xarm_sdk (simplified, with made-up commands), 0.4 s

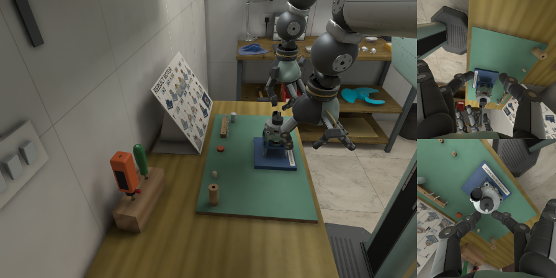R 433 0 1061, 0 0 -100, -81 59 0, 19, tips 0 -19 145, 23 102 130, 0 17 146, -23 96 134. L 382 235 1080, 4 -17 -98, 98 21 0, 46, tips 0 33 145, 23 -102 130, 0 -31 146, -23 -102 130. Base. Camera 489 771 1459, 19 -79 -58, -98 -20 -4
right.set_servo_cartesian([432.8, 0.3, 1061.3, -179.9, 0.2, -125.8])
right.set_gripper_position(127)
right.move_thumb(0.0, -19.2, 144.8)
right.move_index(23.0, 102.3, 129.5)
right.move_middle(0.0, 17.3, 146.5)
right.move_ring(-23.0, 96.5, 134.5)
left.set_servo_cartesian([382.4, 235.2, 1079.5, -180.0, 10.2, 102.0])
left.set_gripper_position(308)
left.move_thumb(0.0, 32.9, 144.8)
left.move_index(23.0, -101.6, 130.2)
left.move_middle(0.0, -30.5, 146.2)
left.move_ring(-23.0, -101.6, 130.2)
base.move(0.0, 0.0, 0.0)

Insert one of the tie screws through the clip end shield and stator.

right.set_servo_cartesian([442.0, -3.9, 1069.7, -179.9, 0.1, -128.3])
right.set_gripper_position(101)
right.move_thumb(0.0, -18.2, 144.8)
right.move_index(23.0, 102.4, 129.4)
right.move_middle(0.0, 16.6, 146.5)
right.move_ring(-23.0, 102.4, 129.5)
left.set_servo_cartesian([382.5, 235.2, 1079.2, -180.0, 10.1, 102.0])
left.set_gripper_position(310)
left.move_thumb(0.0, 33.6, 144.9)
left.move_index(23.0, -103.1, 129.5)
left.move_middle(0.0, -30.6, 146.4)
left.move_ring(-23.0, -103.1, 129.5)
base.move(-0.1, 0.0, 0.0)
